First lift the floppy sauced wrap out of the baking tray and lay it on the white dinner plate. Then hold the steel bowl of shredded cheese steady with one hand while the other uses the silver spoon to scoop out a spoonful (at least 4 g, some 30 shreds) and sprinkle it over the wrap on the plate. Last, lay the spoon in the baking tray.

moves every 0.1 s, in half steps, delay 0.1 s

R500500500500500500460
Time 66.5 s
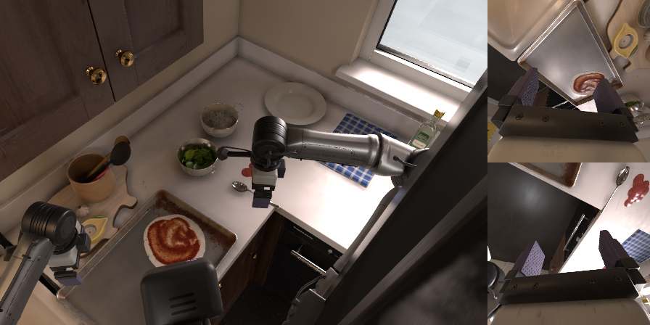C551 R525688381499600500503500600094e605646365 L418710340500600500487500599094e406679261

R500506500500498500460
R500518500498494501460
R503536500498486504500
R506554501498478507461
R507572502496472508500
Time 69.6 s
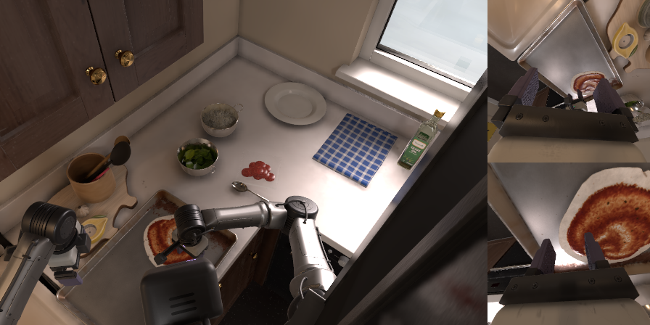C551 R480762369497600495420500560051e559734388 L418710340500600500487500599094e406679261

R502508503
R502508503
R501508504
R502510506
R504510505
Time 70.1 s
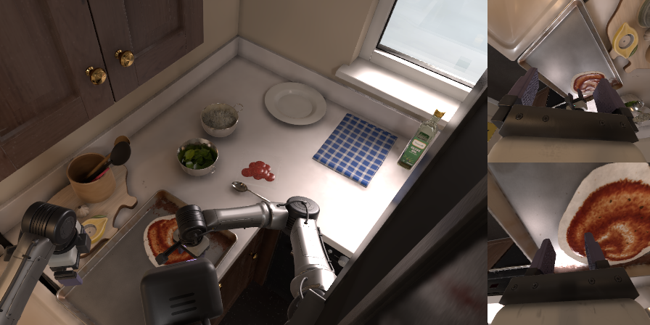C551 R480764370497600495420500560051e560734388 L418710340500600500487500599094e406679261

R504510505
R502510503
R502510503
R502510506
R502510506
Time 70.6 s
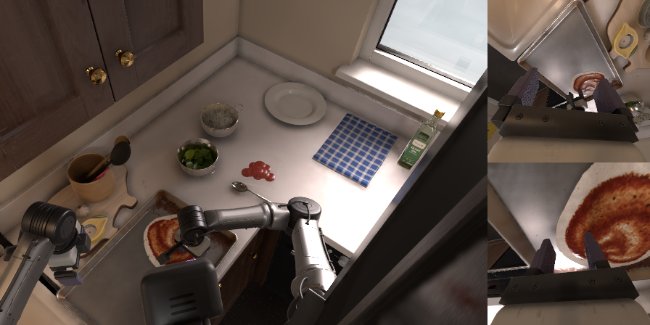C551 R481767371497600495420500560051e562734387 L418710340500600500487500599094e406679261

R501510502
R500510500
R500512500
R500512500
R500510500
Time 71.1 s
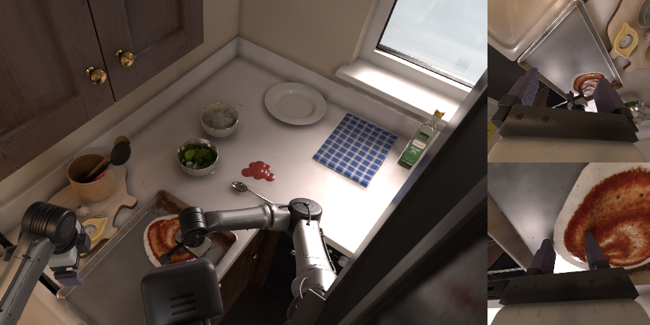C551 R481770371497600495420500560051e562735387 L418710340500600500487500599094e406679261

R500514500
R502500499
hold
hold
hold
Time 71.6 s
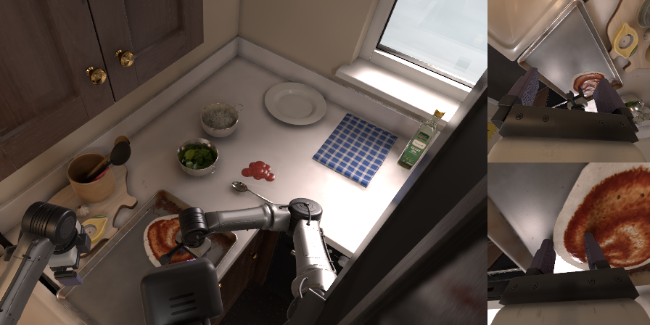C551 R481770372497600496420500560051e563735387 L418710340500600500487500599094e406679261

hold
hold
R500502500
R500504500500500500496
hold
R502504499
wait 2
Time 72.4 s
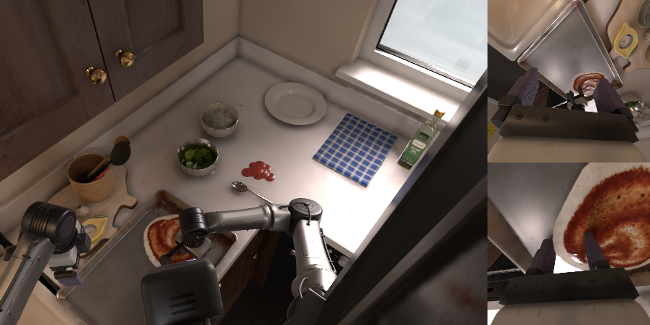C551 R481770372496600496420499560049e563735387 L418710340500600500487500599094e406679261

R502504499499500498496
hold
R502504499499500498496
hold
R502504499500502500496
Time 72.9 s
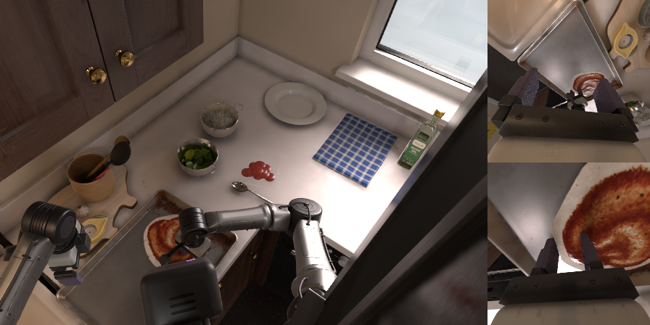C551 R481770372497600496420500560040e563735387 L418710340500600500487500599094e406679261

hold
R503504498499500498496
hold
R502504499499500498496
hold
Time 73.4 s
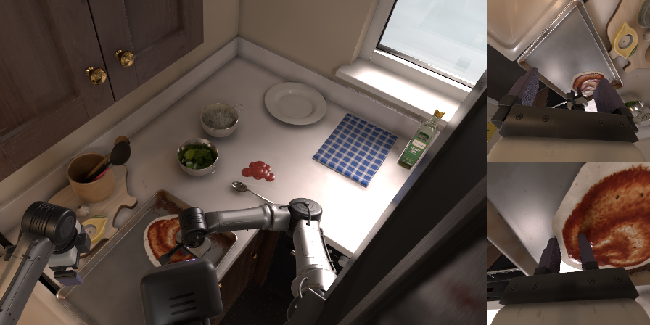C551 R481770372497600496420499560029e563735387 L418710340500600500487500599094e406679261

R500504497500500500496
hold
R503504498499500498496
hold
R502504499497500500496
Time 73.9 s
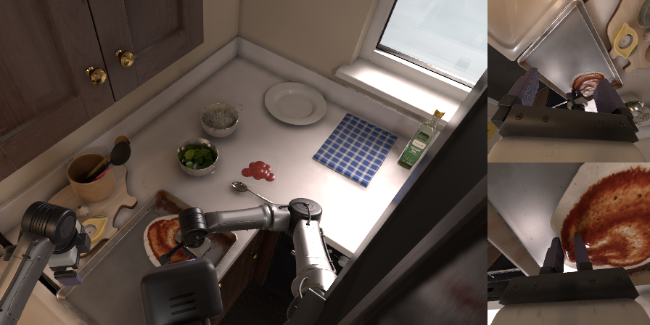C551 R481770372497600497420499560021e563735387 L418710340500600500487500599094e406679261

hold
R503504498500500500496
hold
R500504497499500498497
hold
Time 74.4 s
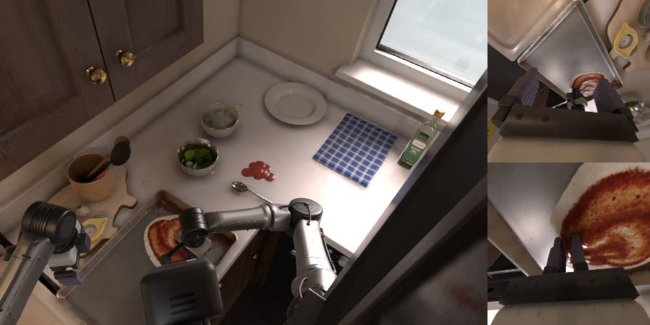C551 R481770372496600496420499560011e563735387 L418710340500600500487500599094e406679261

R502504499499500498497
hold
R503504498500500500497
hold
hold
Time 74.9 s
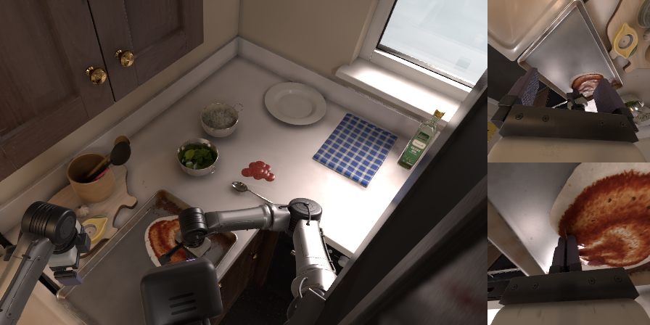C551 R481770372497600496420499560002e563735387 L418710340500600500487500599094e406679261

R500502497
R502494499
R500482500
R495462504
R491444507
R486432511e479462519
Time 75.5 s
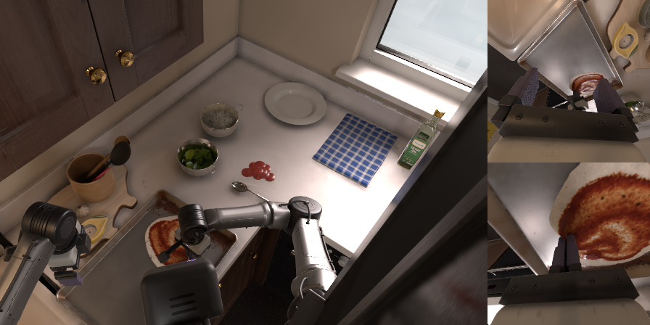C551 R480764372497600496420500560001e562734388 L418710340500600500487500599094e406679261

R481422512e475440527
R478416517e472434526
R475414520e470432523
R473418521e470430520
R472424522e469432516
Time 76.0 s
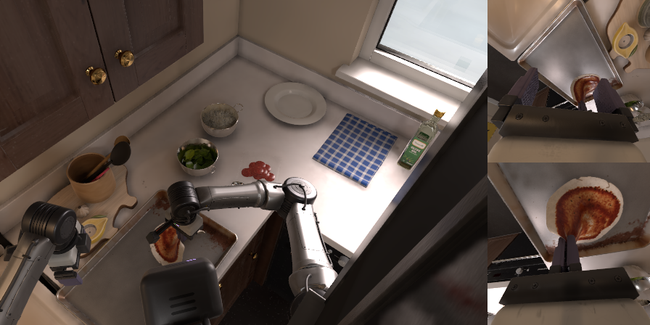C551 R475742376497600496420500560001e555719394 L418710340500600500487500599094e406679261

R476436518e476444511
R481454512e482460506
R491476507e492476503
R497492502
hold
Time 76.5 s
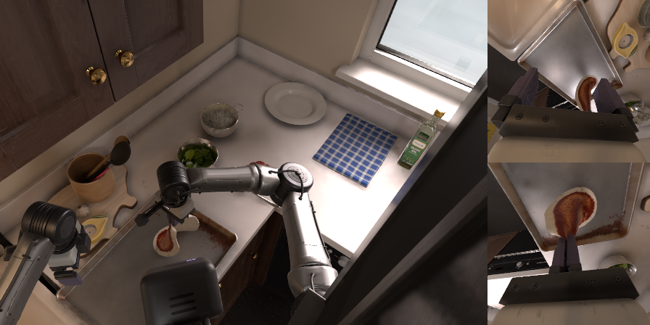C551 R470730380497600496420500560001e549706396 L418710340500600500487500599094e406679261

hold
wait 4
R500494500
R498488501500500503500
R497480502502500506500
R496472505503500508500
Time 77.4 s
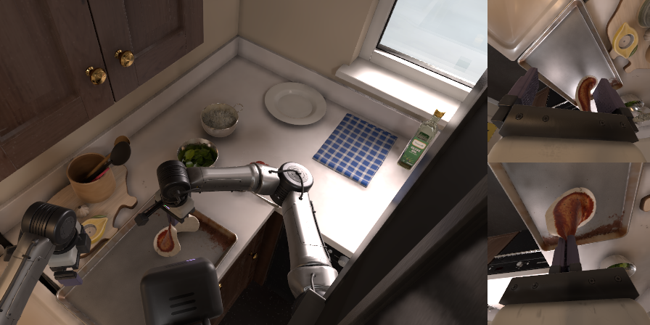C551 R470729380496600496420499560001e549705396 L418710340500600500487500599094e406679261

R495462506503500510500
R495454506504500512500
R497450510505502514500
R502446516505506514500
R507446525505508514500
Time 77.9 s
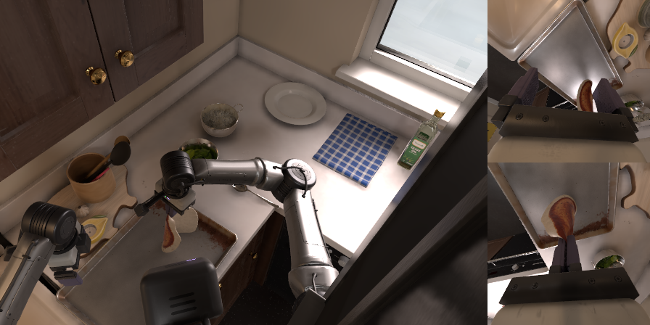C551 R469718382486599500421489560001e550702397 L418710340500600500487500599094e406679261

R512448531505512514500
R519456538506516511500
R524462544507518509500
R533468553506522508500
R538476556505526506500
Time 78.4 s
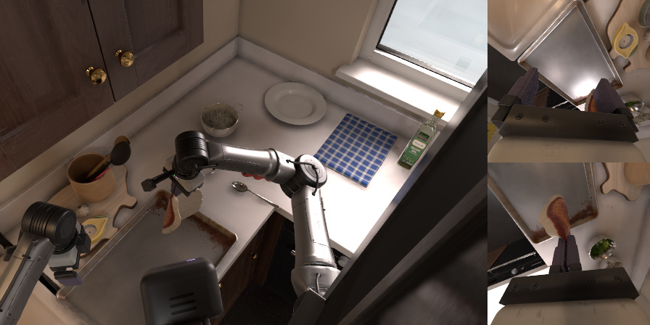C551 R473705391476597508431477568001e557697397 L418710340500600500487500599094e406679261

R540482558505528506500
R540486558504528505500
R538490552502524503500
R531494544502520503500
R524494534502516503500
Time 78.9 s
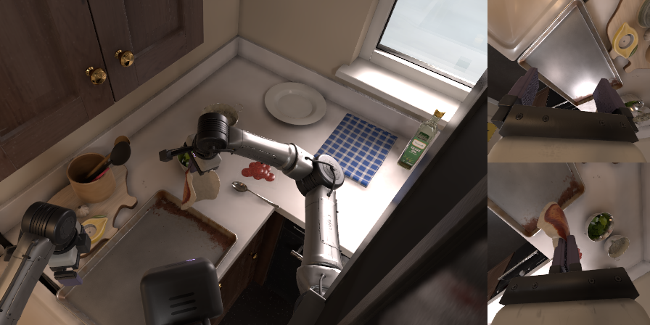C551 R483700406474595517451471582001e568695396 L418710340500600500487500599094e406679260

R519494528503514500500
R515496519503510500500
R510498513501506502500
R505498506
hold
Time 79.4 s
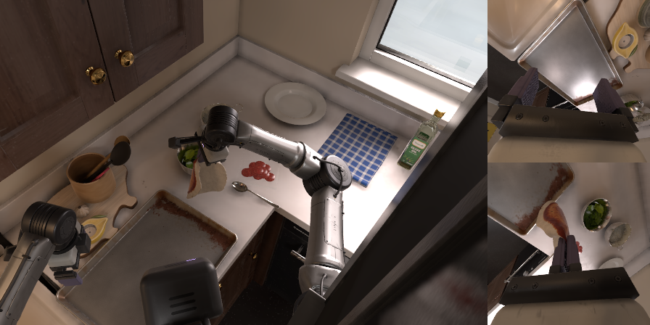C551 R488699413474594522461469587001e572694395 L418710340500600500487500599094e406679261

hold
R500500500
hold
hold
hold
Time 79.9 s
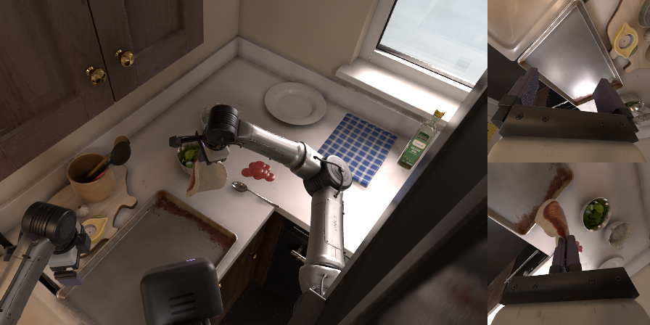C551 R488699413474594522461469587001e572694395 L418710340500600500487500599094e406679261

hold
hold
hold
hold
hold
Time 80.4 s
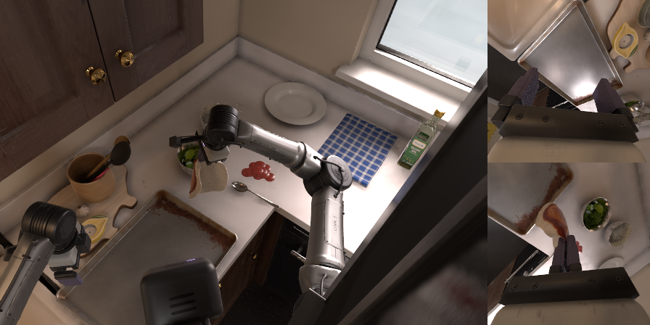C551 R488699413474594522461469587001e572694395 L418710340500600500487500599094e406679261

hold
hold
hold
hold
hold
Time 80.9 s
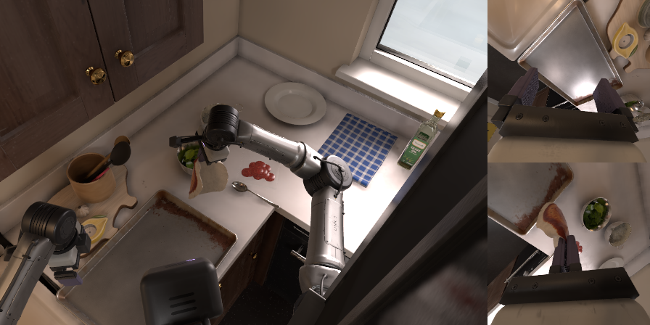C551 R488699413474594522461469587001e572694395 L418710340500600500487500599094e406679261

hold
hold
hold
hold
hold
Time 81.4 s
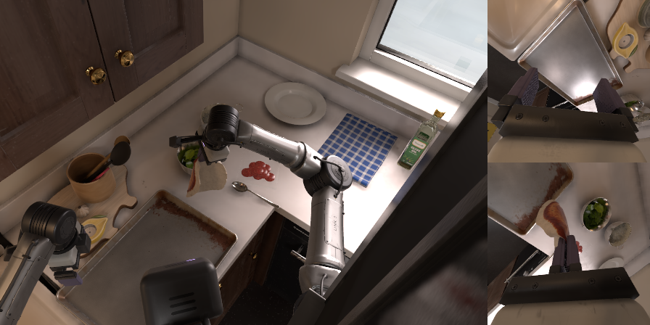C551 R488699413474594522461469587001e572694395 L418710340500600500487500599094e406679261

hold
hold
hold
B500498500
B500493500
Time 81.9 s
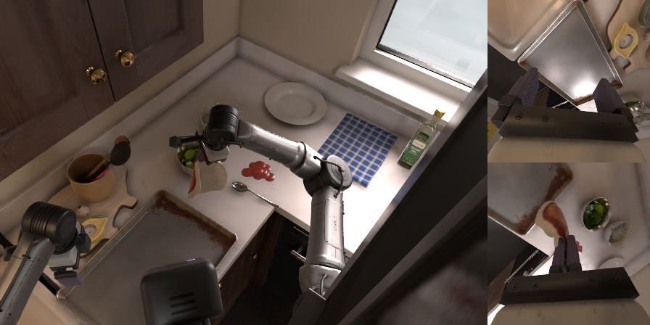C551 R488699413474594522461469587001e572694395 L418710340500600500487500599094e406679261

B500485499
B500477498
B501469498
B501462498
B500457497
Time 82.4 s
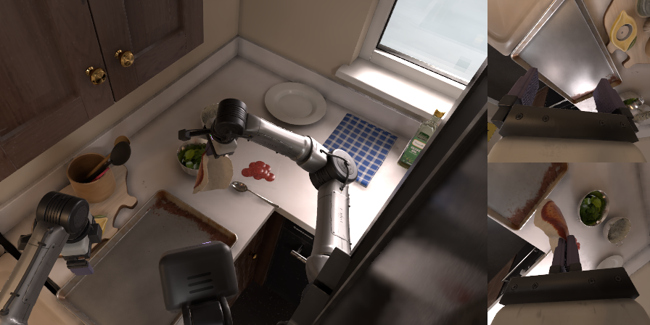C551 R494699421474594522461469587001e578694403 L424710348500600500488500599094e411679269

B500451497
B501445497
B502441497
B502437496
B501434496
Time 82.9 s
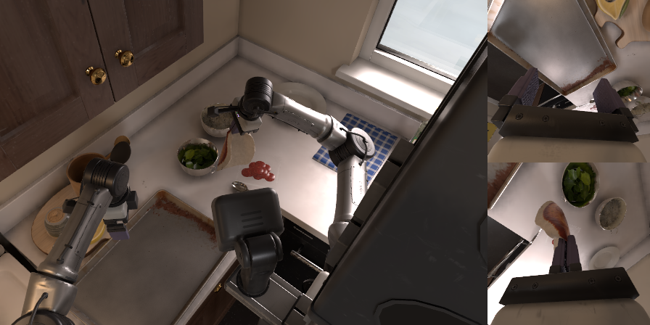C551 R512699444475594523462469587001e596694425 L441710372500600500489500599094e428679292

B502431496
B503429495
B502429495
B502429496
B503429496
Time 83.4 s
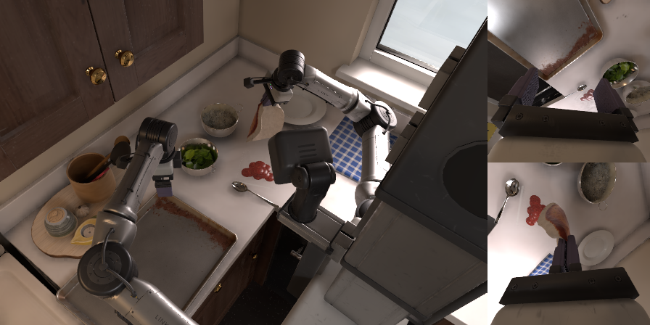C551 R540699478475594523464469588001e625694460 L468710407500600500491500600094e455679331

B504431496
B503433496
R500500500 B503437496
B504441496
B503445496
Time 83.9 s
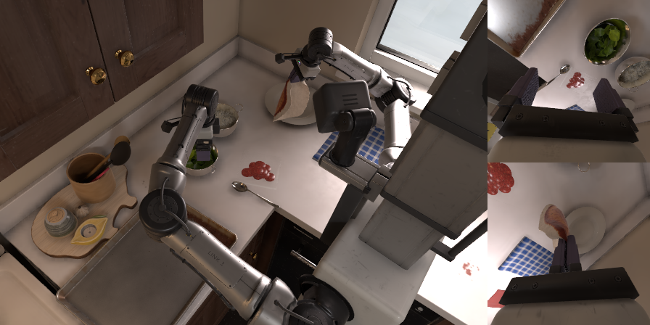C551 R562699505475594523465469588001e644694483 L488710436500600500492500600094e472679357

B502450497
B503457497
B503463498
B502470498
B501477499
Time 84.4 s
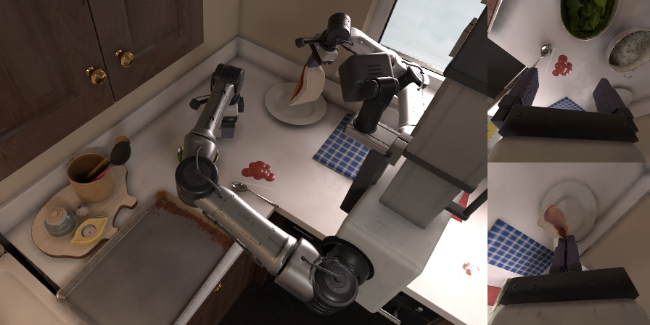C551 R579699527476594524466469589001e661694504 L504710458500600500493500600094e487679379

B501484499
B501491500
hold
hold
hold
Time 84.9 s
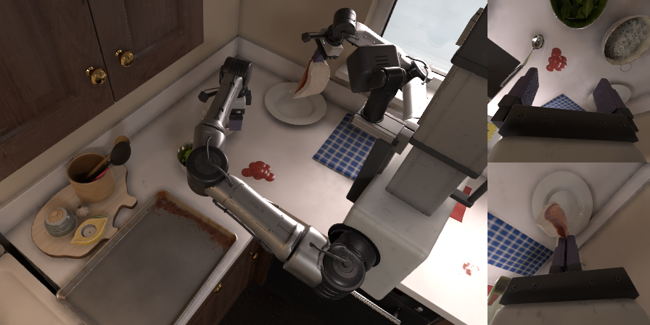C551 R584699533476594524466469589001e666694510 L509710464500600500494500600094e492679386

hold
hold
hold
hold
hold
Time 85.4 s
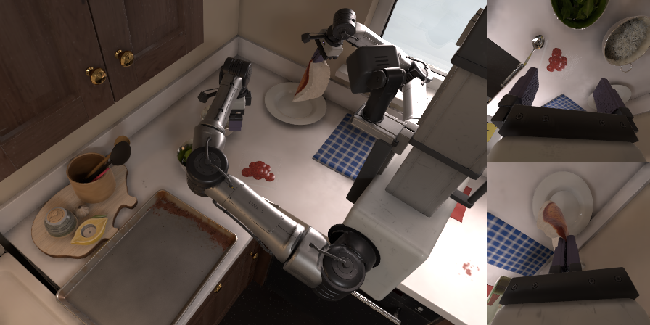C551 R584699533476594524466469589001e666694510 L509710464500600500494500600094e492679385

hold
hold
hold
hold
hold
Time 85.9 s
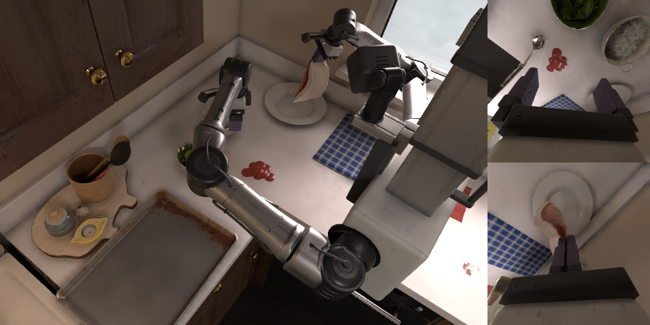C551 R584699533476594524466469589001e666694510 L509710464500600500494500600094e492679386

hold
hold
hold
hold
hold
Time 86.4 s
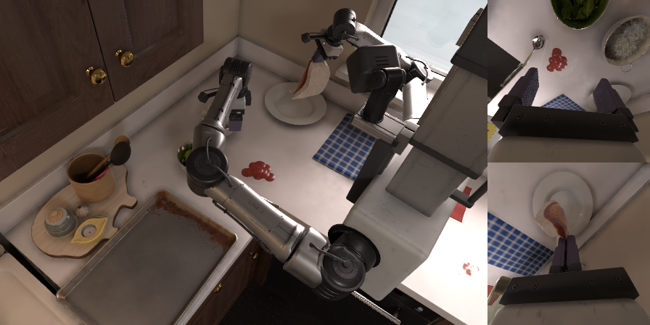C551 R584699533476594524466469589001e666694510 L509710464500600500494500600094e492679386

hold
hold
hold
hold
hold
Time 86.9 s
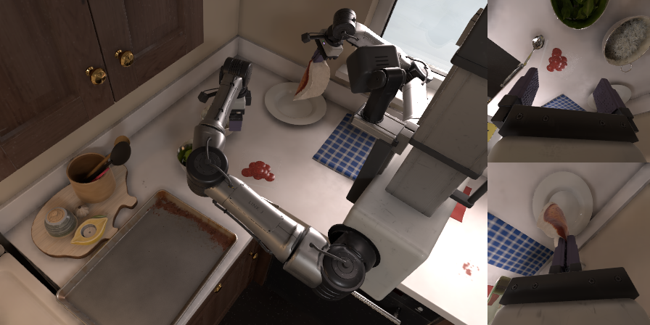C551 R584699533476594524466469589001e666694510 L509710464500600500494500600094e492679386

hold
hold
hold
hold
hold
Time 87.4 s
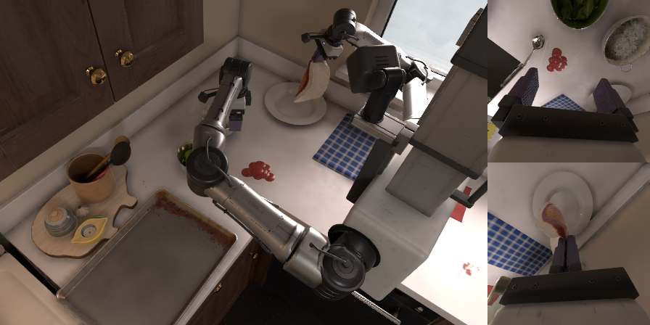C551 R584699533476594524466469589001e666694510 L509710464500600500494500600094e492679386

hold
hold
hold
hold
hold
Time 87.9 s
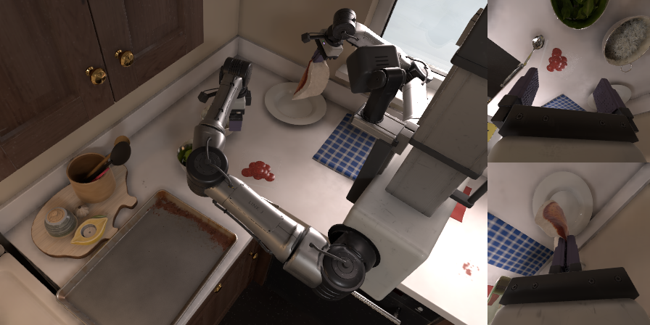C551 R584699533476594524466469589001e666694510 L509710464500600500494500600094e492679386

hold
hold
hold
hold
hold
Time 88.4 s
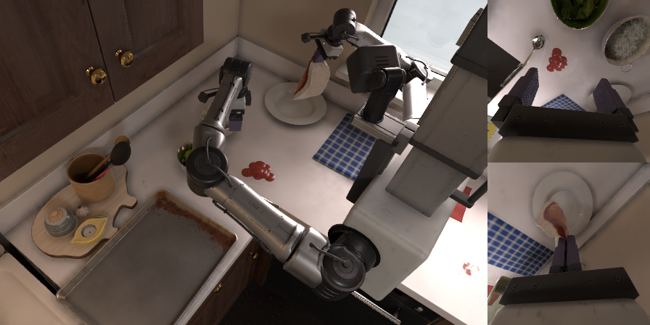C551 R584699533476594524466469589001e666694510 L509710464500600500494500600094e492679386

hold
hold
hold
hold
hold
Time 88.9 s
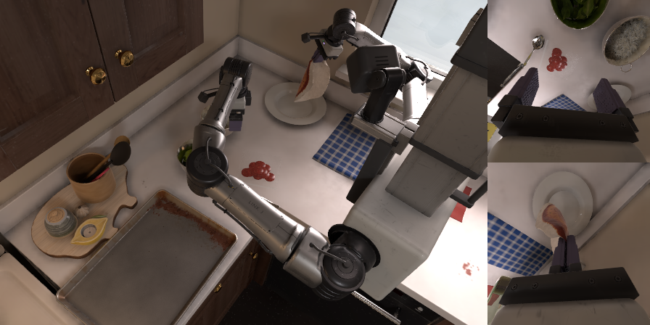C551 R584699533476594524466469589001e666694510 L509710464500600500494500600094e492679386

hold
hold
hold
hold
hold
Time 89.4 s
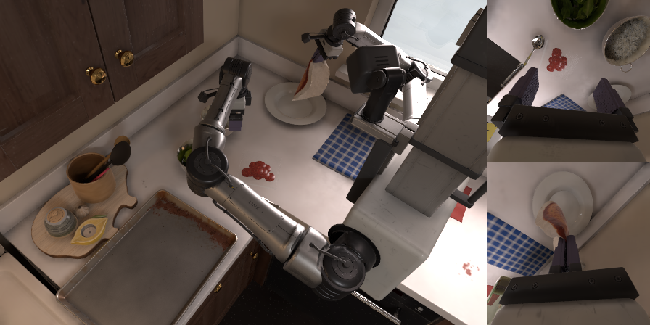C551 R584699533476594524466469589001e666694510 L509710464500600500494500600094e492679386

hold
hold
hold
hold
hold
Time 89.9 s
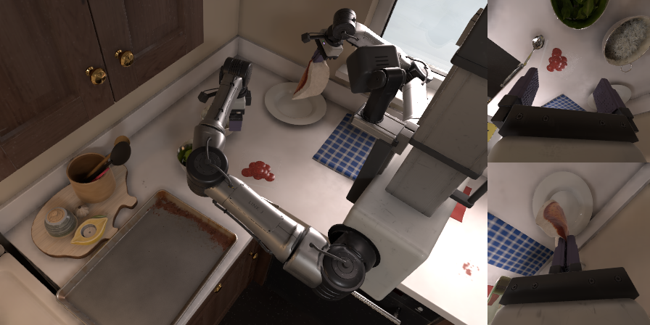C551 R584699533476594524466469589001e666694510 L509710464500600500494500600094e492679386

hold
hold
hold
hold
hold
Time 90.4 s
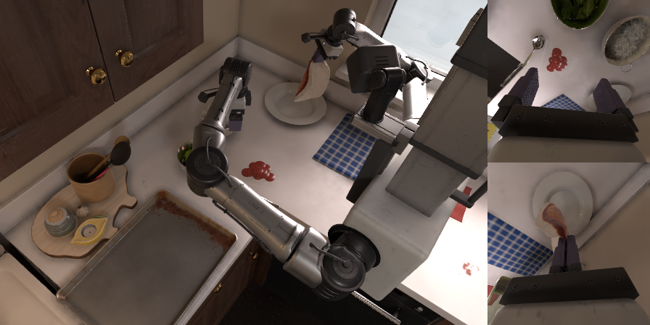C551 R584699533476594524466469589001e666694510 L509710464500600500494500600094e492679386

R499500506500502500500
R499502511500504500500
R499502518500506500500
R498504524500508500500
R498504534500512500500
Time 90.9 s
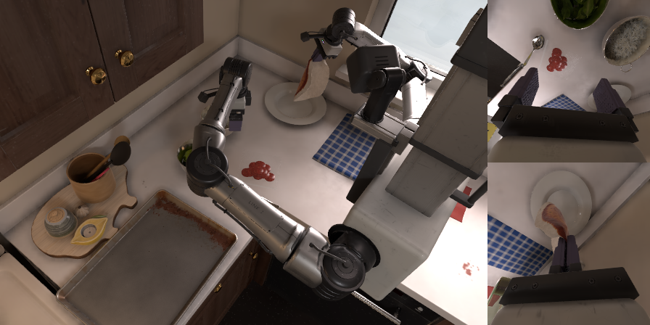C551 R584699535476594524469469590001e665695510 L509710464500600500494500600094e492679386

R497506542500514500500
R495506549500518500500
R494508558500520500500
R495508565502522499500
R495508569502524499500
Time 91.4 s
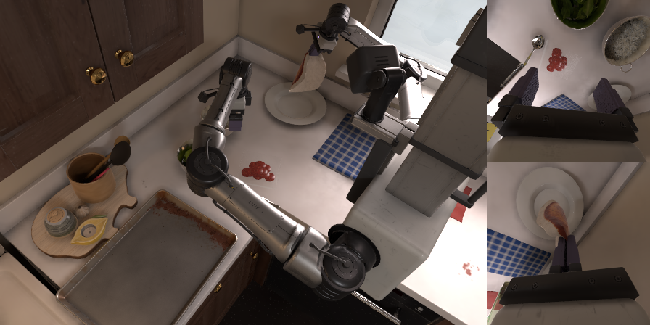C551 R582701547480594527482470594001e660695511 L509710464500600500494500600094e492679386

R496508566500522500500
R495508559501520502500
R496506551503518500500
R497506545502516499500
R498504537500514500500
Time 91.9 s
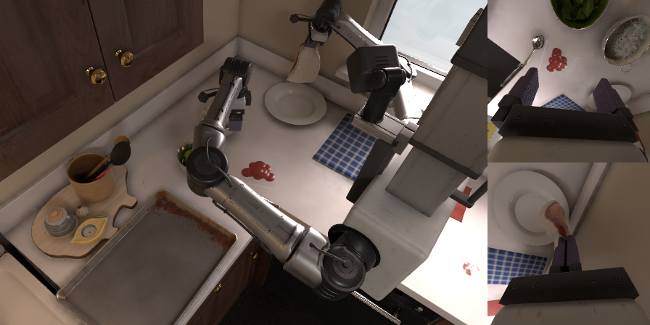C551 R581704564486594530501469595001e652695513 L509710464500600500494500600094e492679386

R498502530500510500500
R499502521500508500500
R498504514
R498508504503502500500
R499514496
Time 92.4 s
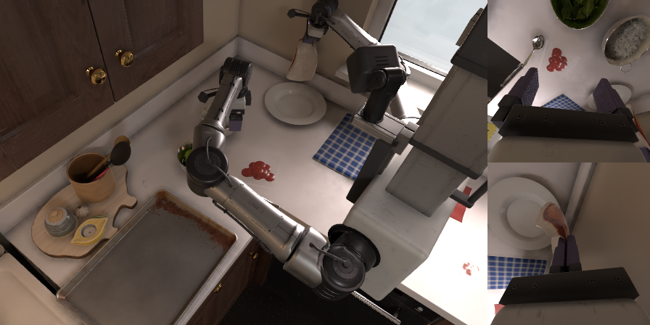C551 R581705572489594531509470595001e646694513 L509710464500600500494500600094e492679386

R500524490
R499534486
R497542477
R497546467
R495546461
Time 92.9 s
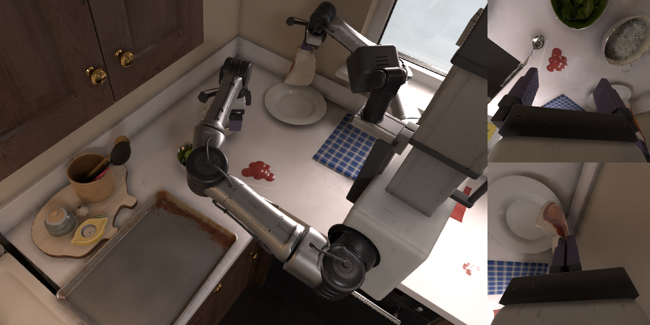C551 R580712568489594532510469594001e650698513 L509710464500600500494500600094e492679386

R497544460
R495542458
R495542458497500500500
R495544458
R495544461
